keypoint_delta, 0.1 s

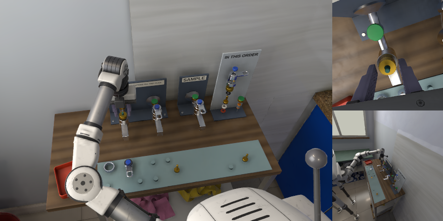R -140 806 666, 1 100 1, 100 -1 9, 37. Base. Camera 924, 2 76 64, 100 -3 0

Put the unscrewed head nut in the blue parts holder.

R500506500537499505463500495
